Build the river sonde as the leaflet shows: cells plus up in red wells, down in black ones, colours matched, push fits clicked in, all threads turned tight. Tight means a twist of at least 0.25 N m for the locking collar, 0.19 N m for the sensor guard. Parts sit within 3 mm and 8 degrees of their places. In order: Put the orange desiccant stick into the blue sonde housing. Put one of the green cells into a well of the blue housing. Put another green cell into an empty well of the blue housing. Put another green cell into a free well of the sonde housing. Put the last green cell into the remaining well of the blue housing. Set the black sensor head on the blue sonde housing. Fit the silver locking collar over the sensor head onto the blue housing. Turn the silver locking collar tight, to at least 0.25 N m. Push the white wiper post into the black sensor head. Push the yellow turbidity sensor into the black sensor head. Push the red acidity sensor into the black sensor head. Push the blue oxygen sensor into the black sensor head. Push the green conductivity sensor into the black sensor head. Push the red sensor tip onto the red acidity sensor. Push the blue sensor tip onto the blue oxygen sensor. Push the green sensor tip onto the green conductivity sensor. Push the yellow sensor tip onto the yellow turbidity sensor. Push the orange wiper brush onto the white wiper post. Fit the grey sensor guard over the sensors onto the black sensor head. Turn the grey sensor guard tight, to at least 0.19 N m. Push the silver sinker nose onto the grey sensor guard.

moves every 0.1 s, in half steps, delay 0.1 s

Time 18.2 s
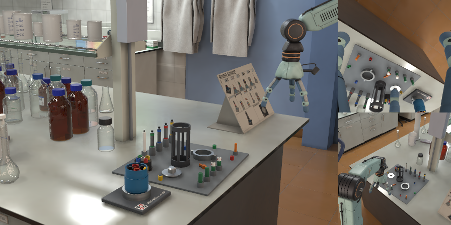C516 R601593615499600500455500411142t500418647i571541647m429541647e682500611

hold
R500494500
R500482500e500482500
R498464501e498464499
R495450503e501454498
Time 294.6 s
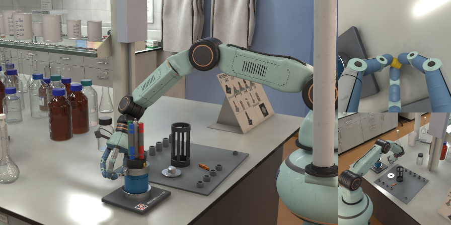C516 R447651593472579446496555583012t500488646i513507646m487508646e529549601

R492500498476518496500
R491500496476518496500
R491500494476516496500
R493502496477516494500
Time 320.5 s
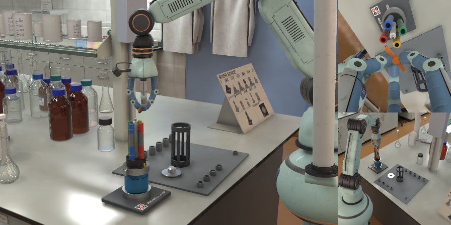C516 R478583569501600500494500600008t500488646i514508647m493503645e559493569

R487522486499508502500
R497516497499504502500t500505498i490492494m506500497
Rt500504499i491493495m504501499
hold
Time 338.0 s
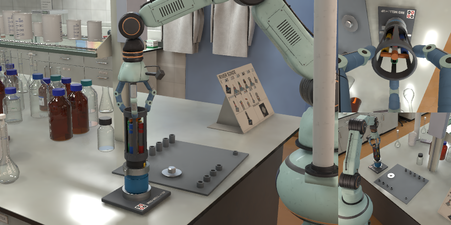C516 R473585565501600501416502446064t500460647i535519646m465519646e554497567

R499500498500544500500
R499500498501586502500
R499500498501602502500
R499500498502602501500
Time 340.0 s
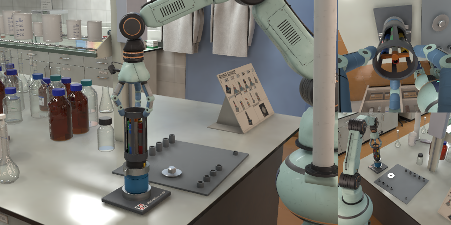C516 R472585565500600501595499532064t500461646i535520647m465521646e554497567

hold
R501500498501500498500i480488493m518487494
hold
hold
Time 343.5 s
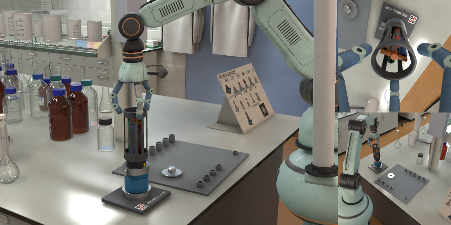C516 R472585564501600501442502419080t500452646i541524647m459524646e554497567

R500500500499394498500
R500500500498396499500
R500500500498394499500
R500500500498394499500
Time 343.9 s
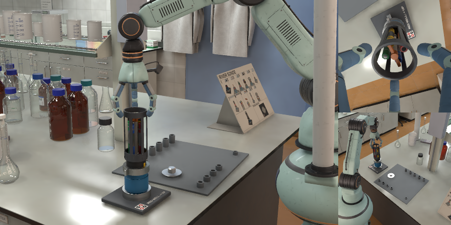C516 R472585564501600501517501402080t500452646i541524647m459524646e554497567

R500500500498394499500
R500500500498396499500
R500500500499394498500
R500500500499404498500
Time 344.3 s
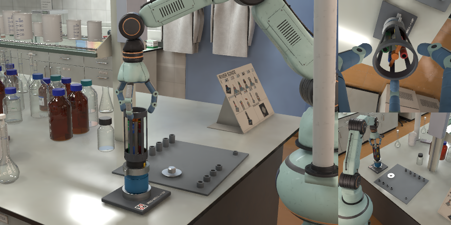C516 R472585564501600501583500444080t500452646i541524647m459524646e554497567

R500500500500438500500
R500500500500478500500
hold
R500500500
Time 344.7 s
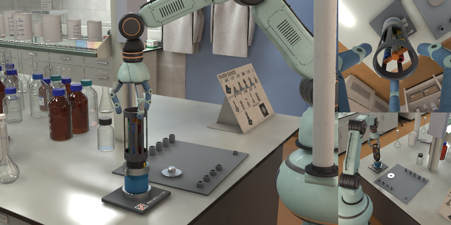C516 R472585564501600502599499487080t500452646i541524647m459524646e554497567

Rt500505500i496497500m504497500
hold
Rt500505500i496497500m504498500
Rt500505500i495497500m504498500
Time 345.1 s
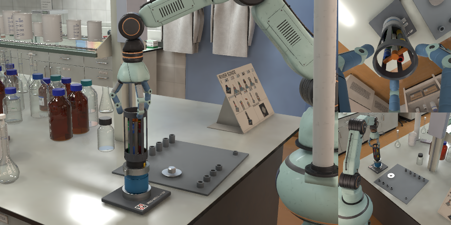C516 R472585564501600502599499487072t500456646i539522647m462522647e554497567

Ri499500500m504498500
Rt500500501m504498500
Rt500503500i495497499
Rt500509498i487492497m511494497
Rt500516496i479488494m518490495
Rt500516496i479487494m520489494
R500500500500508500500
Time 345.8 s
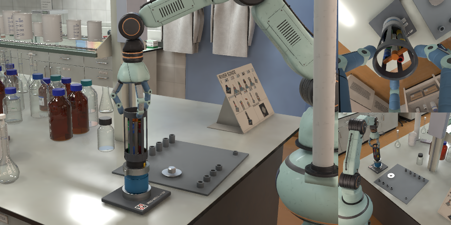C516 R472586565501600502599499487066t500460646i536521647m465520646e554497567

R500500500499544502500m519489494
R500500500501582502500i479488494
R500500500502600501500
R500500500502604501500
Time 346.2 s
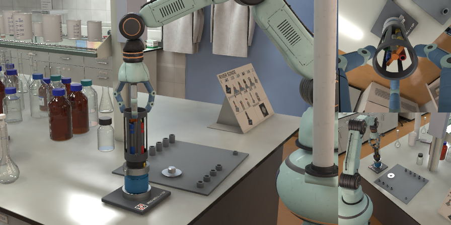C516 R472586564501600501585500448065t500460646i537520647m466520646e554497567

R500500500502606501500
R501500498503606503500
R501500498503606503500
R501500498502606501500
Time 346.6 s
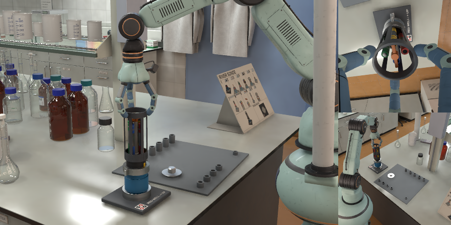C516 R472586565501600502523501403065t500459647i537520646m466520646e554497567

R500500500502606501500t500517496i479491494m517489495
R501500498504606501500
R501500498504604501500
R501500498502604501500
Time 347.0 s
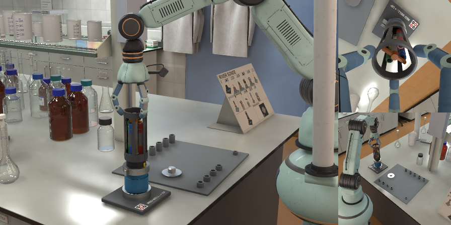C516 R472586565501600501446502416065t500459647i536520646m465519646e554497567

R501500498502604501500
R501500498504604501500
R499500498504606501500
R499500498504606501500t500517495i482489495m520491494
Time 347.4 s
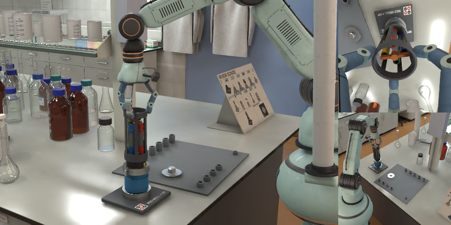C516 R473586565501600501403501477065t500459647i535520646m464519646e554497567

R499500498502606501500
R499500498502604501500
R499500498502604501500
R499500498502604501500
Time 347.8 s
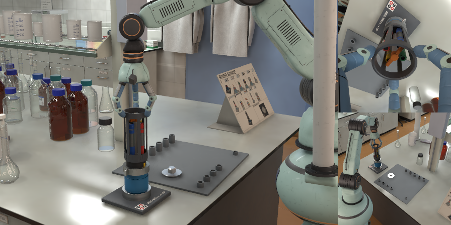C516 R473586565501600501416500554065t500459647i535520646m465519646e554497567

R499500498502604501500
R499500498502604501500
R499500498502606501500
R499500498502606499500
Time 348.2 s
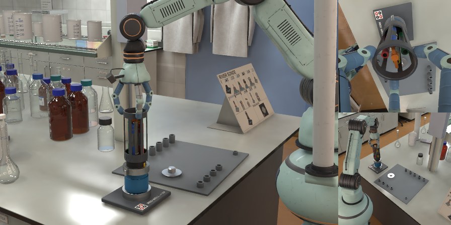C516 R473586565501600501478499598065t500460646i535521646m465520646e554497567

R498500499502606499500
R498500499502604501500
R498500499502606501500
R498500499502606501500
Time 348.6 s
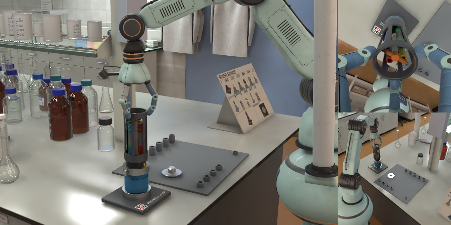C516 R473586564501600501554499584065t500460646i536521646m465520646e554497567

R498500499502606501500
R498500499502598501500
R500500500502560501500t500515496i480487494m519487493
R500500500500522500500
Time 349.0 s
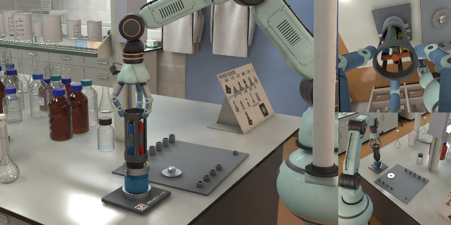C516 R472586564501600501596499526065t500460646i536521646m466521646e554497567

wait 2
Rt500508498i490494498m510494497
Rt500501500i500500501m501500500
Rt500498500i502501500m498501500
Rt500496500i503502500m497502500
Rt500494500i505502500m494503500
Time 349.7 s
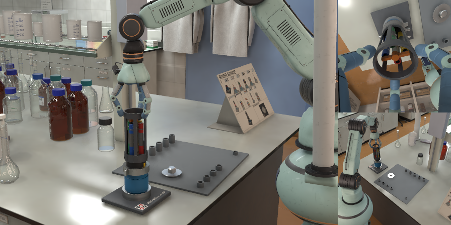C516 R472586564501600501597499523070t500458646i539522647m464522646e554497567

Rt500494500i504502500
Rt500497500i501501500
Rm499500500
R500500500500476500500
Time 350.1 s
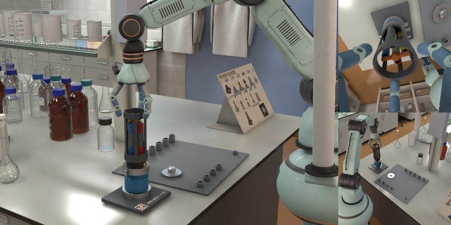C516 R472586564501600501597499523080t500453646i542524647m459524646e554497567

R500500500500434500500
R500500500498406499500
R500500500499396498500
R500500500499396498500
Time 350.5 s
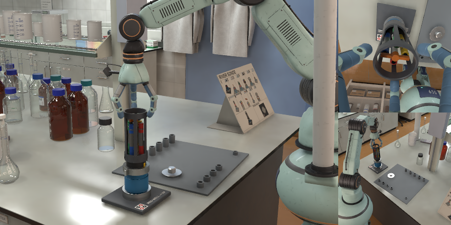C516 R472586564501600501573499568079t500453646i541524647m459524646e554497567

R500500500498396499500
R500500500496396499500
R500498500497396497500
R500500500499396498500
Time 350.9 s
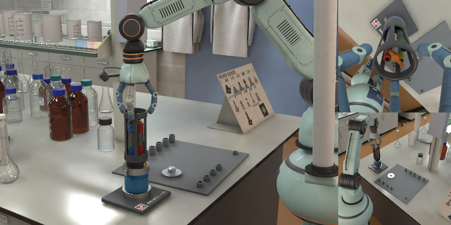C516 R473586564501600501504499600079t500453646i541524647m459524646e554497567

R500500500498396499500
R500500500498396499500
R500500500498394499500
R500500500499396498500
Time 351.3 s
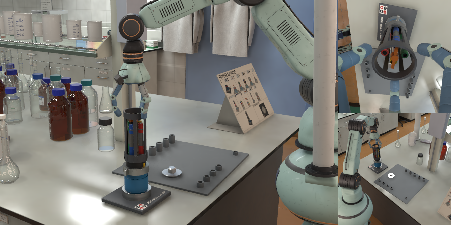C516 R473586564501600501432500573079t500453646i541524647m459524646e554497567

R500500500499396498500
R500500500499394498500
R500500500499396498500
R500500500498396499500
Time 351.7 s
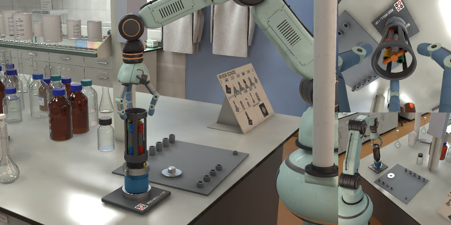C516 R473586564501600502400501503079t500453646i541524647m459524646e554497567

R500500500496394499500
R500500500499394498500
R500500500499396498500
R500500500499396498500
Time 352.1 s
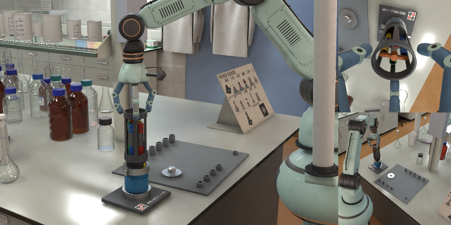C516 R473586564501600502428502431079t500453646i541524647m459524646e554497567

R500500500498396499500
R500500500498394499500
R500500500499396498500
R500500500499394498500
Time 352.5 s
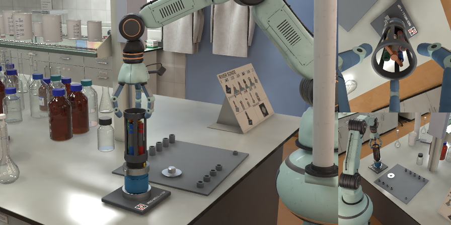C516 R473586564501600502498502400079t500453646i541524647m459524646e554497567

R500500500498394499500
R500500500498396499500
R500500500499398498500
R500500500499396498500
